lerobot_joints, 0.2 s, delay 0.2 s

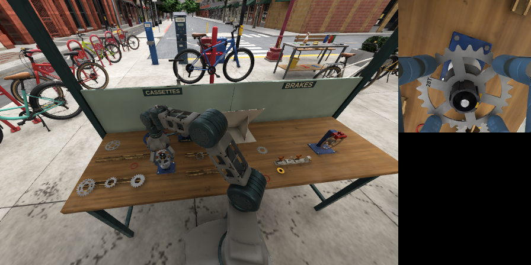R joints 17 -66 32 79 0 69 -103, 515 292 129, 0 0 -100, -88 47 0, 91, tips 0 -55 157, 56 0 157, 0 55 157, -55 0 157. Torso joints 595. Base. Head -8 42. Camera 23 152 724, 74 -10 -67, -14 -99 0
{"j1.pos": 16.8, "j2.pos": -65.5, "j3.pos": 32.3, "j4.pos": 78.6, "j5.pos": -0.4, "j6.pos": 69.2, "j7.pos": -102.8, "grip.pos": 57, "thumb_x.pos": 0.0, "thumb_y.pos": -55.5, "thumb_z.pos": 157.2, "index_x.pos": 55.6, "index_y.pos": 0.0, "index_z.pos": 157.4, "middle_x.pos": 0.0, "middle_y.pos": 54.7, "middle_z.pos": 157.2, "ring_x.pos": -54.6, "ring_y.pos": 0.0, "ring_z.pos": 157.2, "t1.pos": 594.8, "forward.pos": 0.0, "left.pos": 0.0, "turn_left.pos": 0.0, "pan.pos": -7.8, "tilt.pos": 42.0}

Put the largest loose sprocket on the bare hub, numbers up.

{"j1.pos": 17.2, "j2.pos": -66.0, "j3.pos": 33.2, "j4.pos": 79.7, "j5.pos": -0.3, "j6.pos": 67.2, "j7.pos": -102.8, "grip.pos": 47, "thumb_x.pos": 0.0, "thumb_y.pos": -46.5, "thumb_z.pos": 156.0, "index_x.pos": 42.6, "index_y.pos": 0.0, "index_z.pos": 155.7, "middle_x.pos": 0.0, "middle_y.pos": 42.5, "middle_z.pos": 155.3, "ring_x.pos": -42.6, "ring_y.pos": 0.0, "ring_z.pos": 155.6, "t1.pos": 594.9, "forward.pos": 0.0, "left.pos": 0.0, "turn_left.pos": 0.0, "pan.pos": -7.8, "tilt.pos": 42.0}
